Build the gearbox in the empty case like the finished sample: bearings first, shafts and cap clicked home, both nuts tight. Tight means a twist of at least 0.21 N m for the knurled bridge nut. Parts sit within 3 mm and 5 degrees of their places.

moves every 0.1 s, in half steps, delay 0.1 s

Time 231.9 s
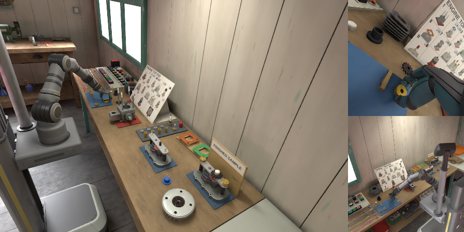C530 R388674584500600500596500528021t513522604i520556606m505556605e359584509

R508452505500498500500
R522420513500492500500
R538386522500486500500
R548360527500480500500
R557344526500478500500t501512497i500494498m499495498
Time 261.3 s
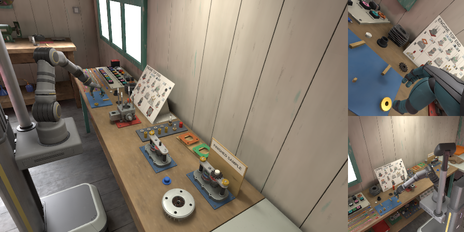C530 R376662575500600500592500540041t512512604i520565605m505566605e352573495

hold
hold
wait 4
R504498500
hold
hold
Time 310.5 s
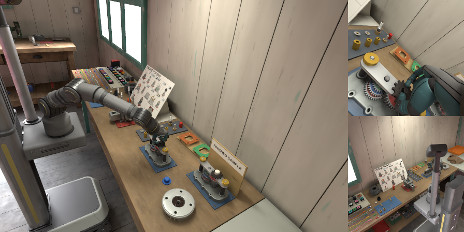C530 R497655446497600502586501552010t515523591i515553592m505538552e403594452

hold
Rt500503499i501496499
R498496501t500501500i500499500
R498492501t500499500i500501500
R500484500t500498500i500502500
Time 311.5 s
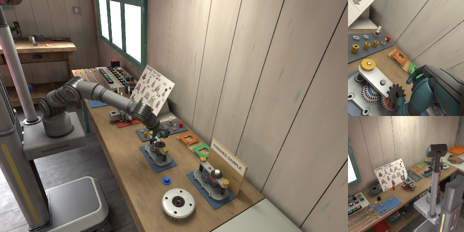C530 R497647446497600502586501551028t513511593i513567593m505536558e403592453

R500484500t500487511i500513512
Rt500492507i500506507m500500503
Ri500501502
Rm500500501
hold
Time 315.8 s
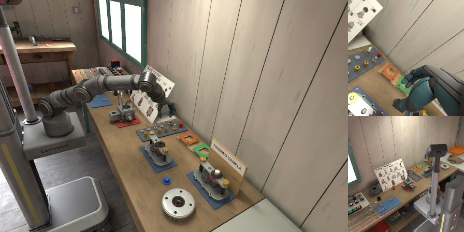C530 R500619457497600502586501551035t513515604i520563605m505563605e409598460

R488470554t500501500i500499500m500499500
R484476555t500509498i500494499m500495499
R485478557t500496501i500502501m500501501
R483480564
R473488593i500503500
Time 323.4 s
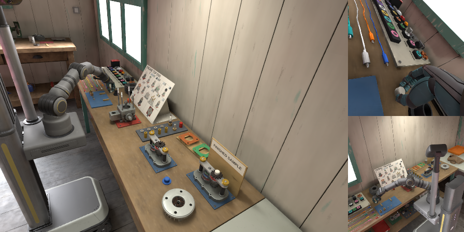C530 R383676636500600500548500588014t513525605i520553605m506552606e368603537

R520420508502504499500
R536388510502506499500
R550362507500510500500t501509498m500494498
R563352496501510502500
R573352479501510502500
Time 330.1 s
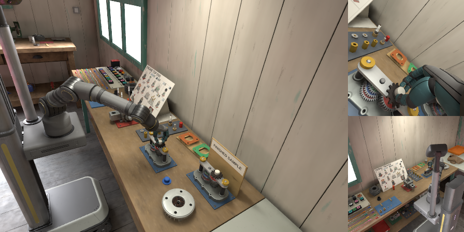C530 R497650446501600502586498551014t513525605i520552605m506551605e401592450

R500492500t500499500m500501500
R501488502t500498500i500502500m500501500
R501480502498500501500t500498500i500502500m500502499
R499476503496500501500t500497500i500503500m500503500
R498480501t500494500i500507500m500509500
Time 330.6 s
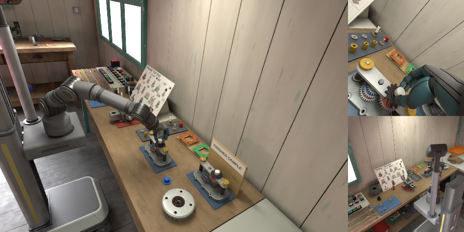C530 R497648446501600501586498551019t513522605i520555605m506553606e401592450

Rt500495500i500506500m500508500
Ri500504500m500505499
hold
hold
Rt500506500i500497500m500497500
Rt500507500i500495500m500495500
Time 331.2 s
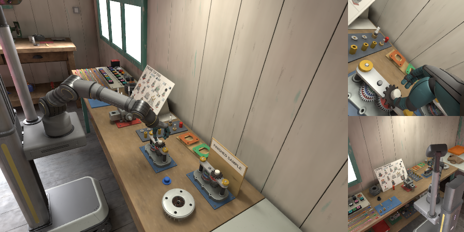C530 R496646446501600500586499551031t513517605i520561605m506561605e400591451

Rt500507500i500495500
Rt500506500i500495500m500495500
Rt500506500i500495500m500495500
Rt500506500i500494500m500495500
Rt499506500i500494500m500495500
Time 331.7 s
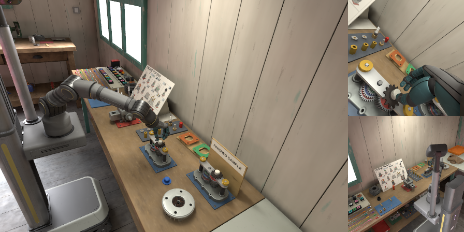C530 R496646446501600500586499551012t513528605i520552606m506553605e400591451

Rt499506500i500494500m500495500
Rt500506500i500494500m500495500
Rt500506500i500494500m500495500
Rt500504499i500494499m500495500
R501504502t500503499i500498499m499499500
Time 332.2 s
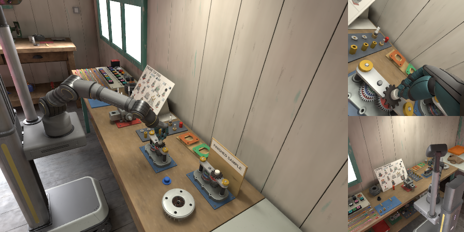C530 R496646446501600500586499551000t513535605i520545606m506546605e400591451

R501510502t501506498i499496499m499498499
R501514502499500503500i499498499
R500514500i499497499
R500514500
R500514500
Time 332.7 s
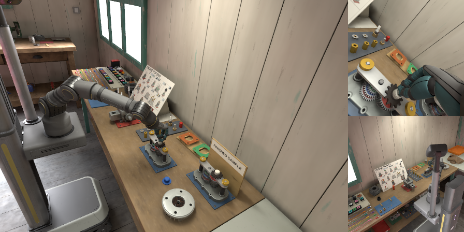C530 R496648446500600500586500551000t513537605i520543606m505545605e401591451

R501520502t501508497i499496498m500497498
R503524501t501511496i498494498m500495498
R502528499
R502532499
R502536499i499495498m500497498
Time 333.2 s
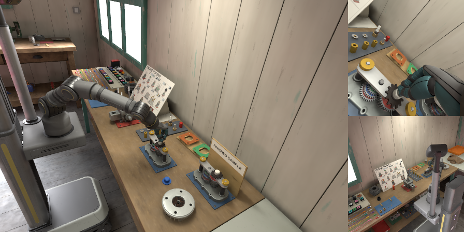C530 R496648446501600500586499551000t512538604i520543606m505543605e401591451

R502542499t501509496
R502546499
R504504500501500502500t501511496
R504504499
hold
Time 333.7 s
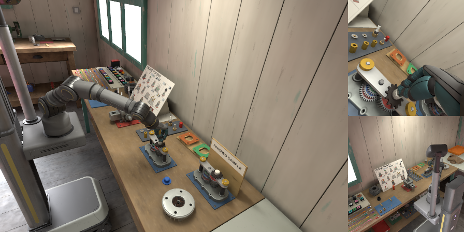C530 R497648446500600500586499551000t513538604i520542605m506544604e401592451

Ri499495498
R500504500
hold
R500502500t501509496
R498494501t500499500i501504501m500505501
R496480500499498503500t500475503i501523503m501525503
R486458492t500457501i501538501m500536502
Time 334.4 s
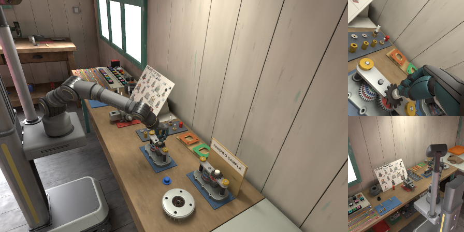C530 R497647446500600500586500551003t513534605i522549607m506551606e401591451

R472438483t500459499i499535499
R449432468i498523497m499521498
R428438456
R417448450i499504499
R416456448
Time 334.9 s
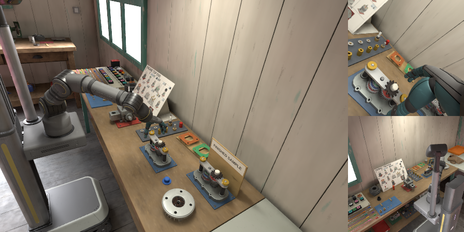C530 R485635439500600500586500552079t513494604i520585605m505585606e392583450

R431466458
R449474468
R472486483
R486494492
hold
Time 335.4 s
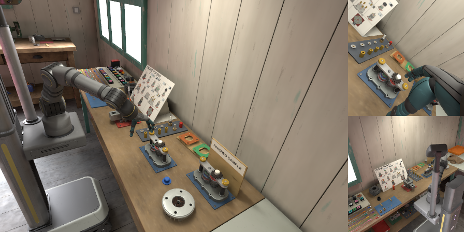C530 R475630433500600500585500552080t513493604i520586605m505586606e384578450

R500500500
hold
hold
hold
hold
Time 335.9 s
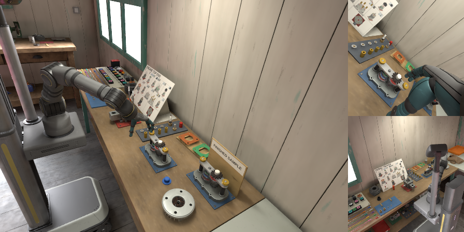C530 R475630432500600500585500552080t513493604i520586605m505586606e384578450

hold
hold
hold
hold
hold
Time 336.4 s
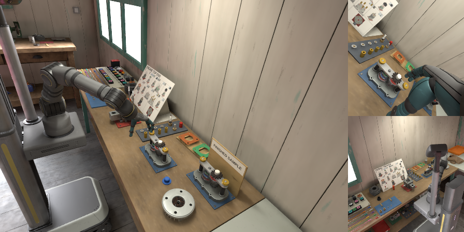C530 R475630432500600500585500552080t513493604i520586605m505586606e384578450

done
